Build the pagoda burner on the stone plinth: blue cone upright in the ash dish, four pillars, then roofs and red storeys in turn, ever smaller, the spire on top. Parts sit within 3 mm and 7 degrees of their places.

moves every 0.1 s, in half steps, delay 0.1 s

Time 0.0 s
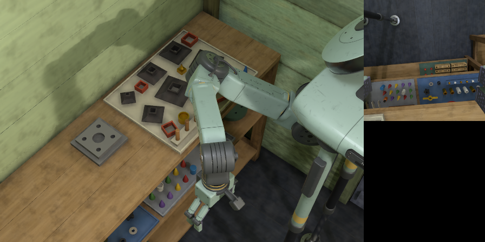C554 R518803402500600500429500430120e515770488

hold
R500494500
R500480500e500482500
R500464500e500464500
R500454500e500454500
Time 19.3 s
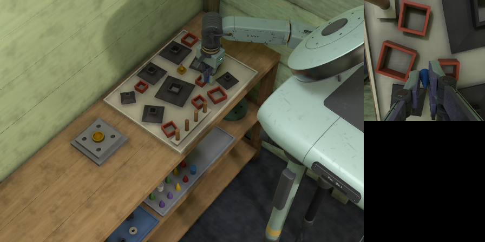C554 R516853552500600500423500564010e606800545

R404496443
R404496443
R401498442e396498523
R401498442e394500517
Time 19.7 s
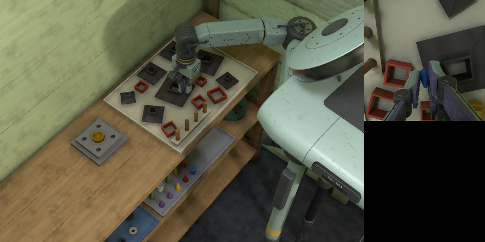C554 R496852540500600500423500564010e585798551

R402496444e393498510
R404496443
R403496441
R404496443500500500500
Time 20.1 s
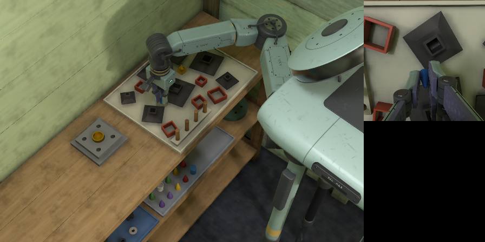C554 R475851527500600500423500564010e562797552

R405496444
R403498441
R404498443
R401496442
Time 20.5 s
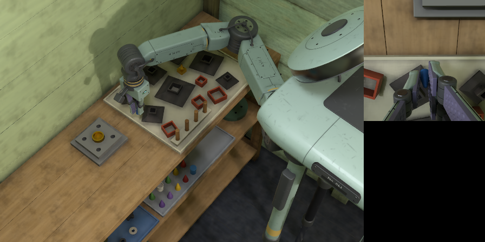C554 R455851515501600500423501564010e539795547

R404496445
R409498446
R415500449
R429504460
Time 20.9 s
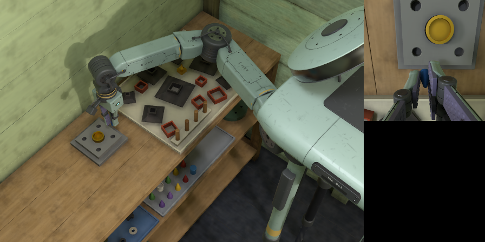C554 R436850504501600500423501564010e520794537

R446508470
R465510480
R480512488
R492510496
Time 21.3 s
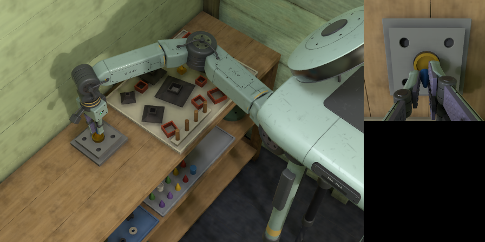C554 R428852499501600500423500564010e512795531

hold
hold
hold
R500510500
R500518500
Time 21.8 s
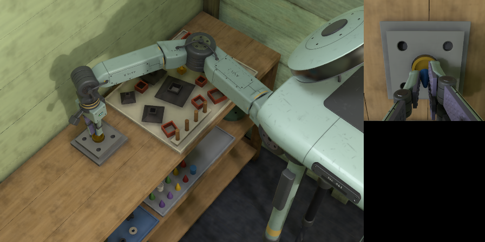C554 R427853499500600500423500564010e512796531

R500522500
R500520500
R500518500e501516502
R500514500
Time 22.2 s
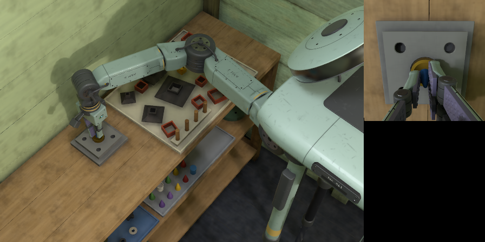C554 R427857499500600500423500564010e512799531

hold
hold
hold
hold
R500502500500500500513
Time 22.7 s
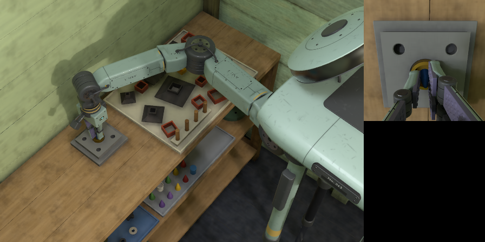C554 R427858499500600500423500564010e512799531

hold
hold
hold
hold
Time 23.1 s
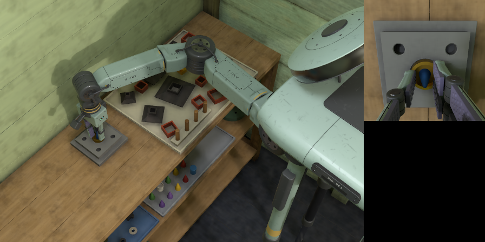C554 R427858499500600500423500564023e512799531

hold
R500496500
R500486500
R500470500
R500460500
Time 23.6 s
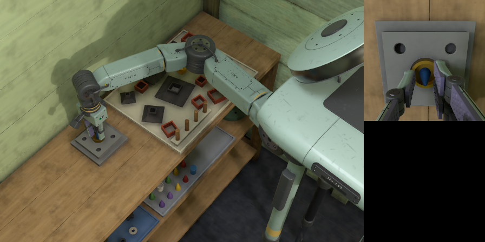C554 R427855499500600500423500564023e512798531

R514458501
R537462500
R567468501500500500509
R591478502
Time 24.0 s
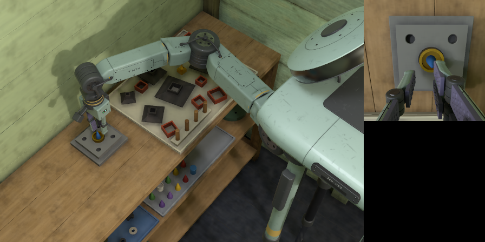C554 R435847499500600500423499564024e517793535

R603486501
R609490502
R612490499
R612490499e588504538
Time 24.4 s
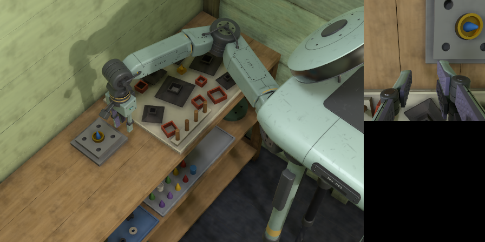C554 R457845499499600501423499564032e535792545

R611490500
R611492501
R605492500
R592494500
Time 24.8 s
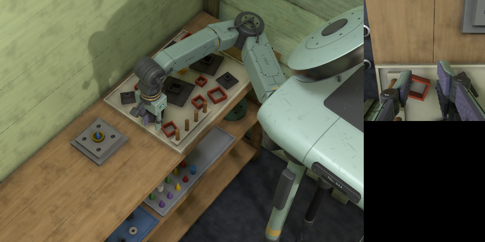C554 R480843499499600501423499564032e553792551

R577498501
R561504501
R540508500
R521512500
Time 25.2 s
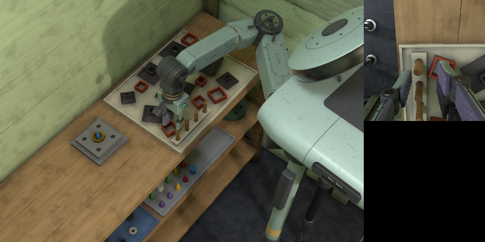C554 R493843499499600500423499564032e565793552

R510510499
hold
hold
hold
R500512500
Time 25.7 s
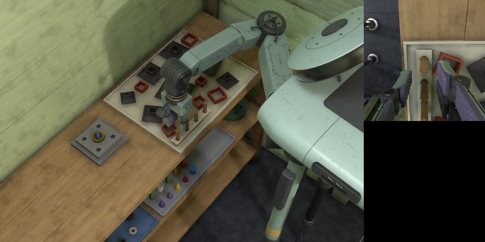C554 R494844499500600500423500564032e566794552

R502524499
R502536499
R502540499
R502540499
